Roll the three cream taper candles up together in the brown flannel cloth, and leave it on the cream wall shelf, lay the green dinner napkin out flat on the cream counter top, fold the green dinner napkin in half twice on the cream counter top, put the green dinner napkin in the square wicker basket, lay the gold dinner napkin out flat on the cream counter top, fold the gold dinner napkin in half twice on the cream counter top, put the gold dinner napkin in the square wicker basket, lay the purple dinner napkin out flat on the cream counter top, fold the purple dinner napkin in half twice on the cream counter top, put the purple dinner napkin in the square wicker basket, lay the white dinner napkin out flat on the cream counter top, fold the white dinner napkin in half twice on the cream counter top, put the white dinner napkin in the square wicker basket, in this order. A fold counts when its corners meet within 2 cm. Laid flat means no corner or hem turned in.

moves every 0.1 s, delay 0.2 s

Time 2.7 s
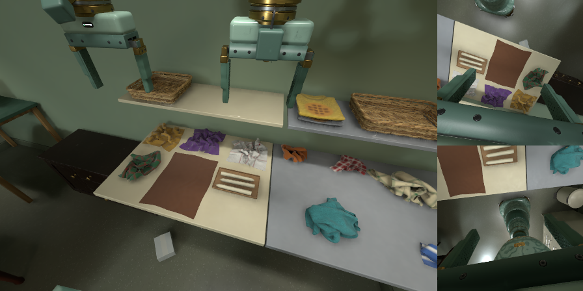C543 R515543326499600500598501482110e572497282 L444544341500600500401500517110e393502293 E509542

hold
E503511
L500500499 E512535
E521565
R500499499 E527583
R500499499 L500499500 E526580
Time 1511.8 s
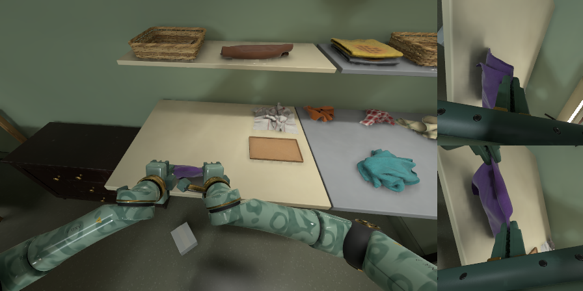C546 R486619338475552581506417555003e569601274 L457620339510555583507417555003e389602259 E506546

R502469513493500500500e494484517 L502470512492500501500
R501472512493500500500e494484516 L502473511493500501500
R501479509494500501500e494487511 L501479508494500501500
R501486505495501501500 L501486505495500500500
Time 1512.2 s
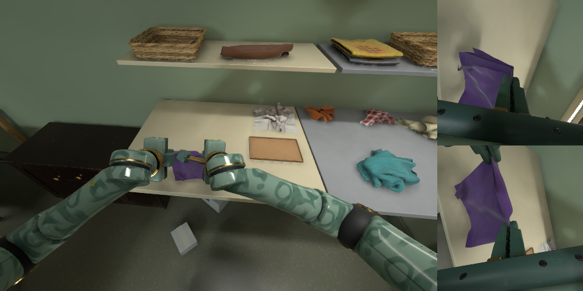C546 R487606344474561575507424564003e567595281 L457607345509565576508424564003e394601270 E506546

R500493502 L501493502497500500500
R500498500499500500500
hold
L500499500
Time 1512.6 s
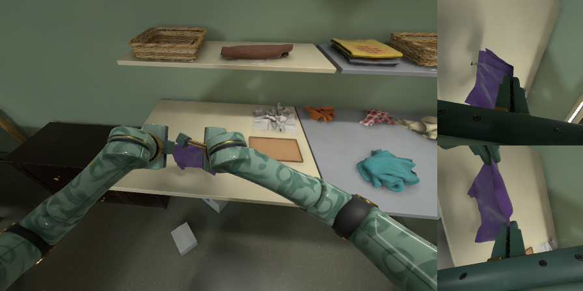C546 R487602346474565571508428569003e565591284 L457602347508569572508428569003e398600277 E506546

hold
hold
hold
hold
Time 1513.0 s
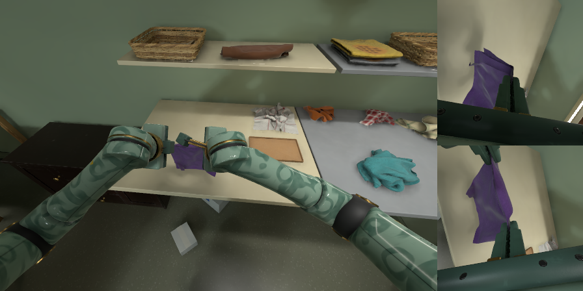C546 R487601346473565571508428569003e565591284 L457602347508569572508428569003e399600277 E506546

hold
hold
hold
hold
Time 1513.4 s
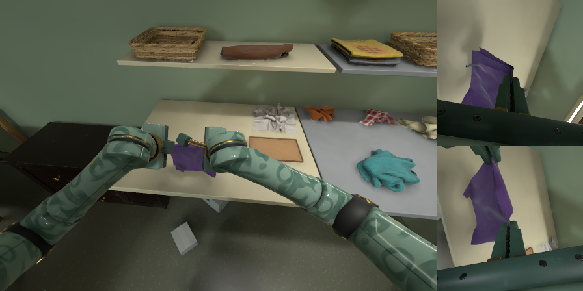C546 R487601346473565571508428569003e565591284 L457602347508569572508428569003e399600277 E506546

hold
hold
hold
hold
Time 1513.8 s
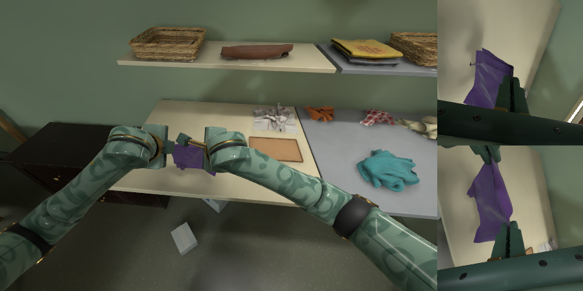C546 R487601346473565571508428569003e565591284 L457602347508569572508428569003e399600277 E506546

hold
hold
hold
hold
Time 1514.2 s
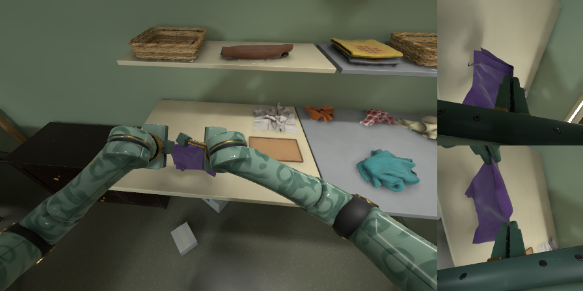C546 R487601346473565571508428569003e565591284 L457602347508569572508428569003e399600277 E506546

hold
hold
hold
hold
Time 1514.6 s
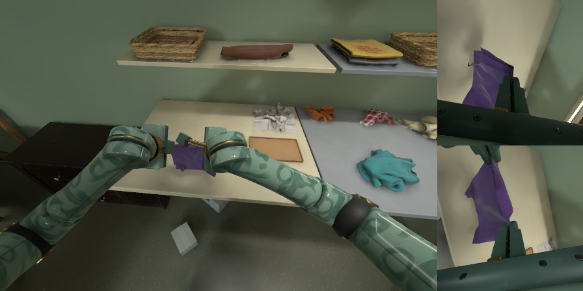C546 R487601346473565571508428569003e565591284 L457602347508569572508428569003e399600277 E506546

B501500500
B504500500
B509500500
R500500501 B513500500
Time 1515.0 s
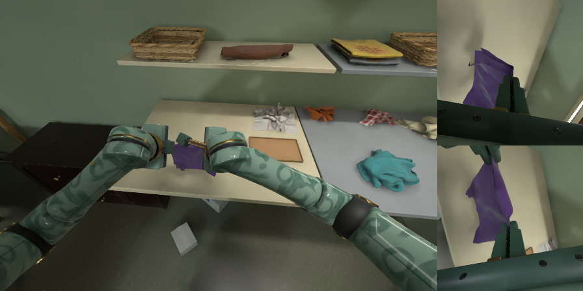C546 R487601346473565571508428569003e565591284 L457602347508569572508428569003e399600277 E506546

B517500500
B521500501
B524500501
B526500500
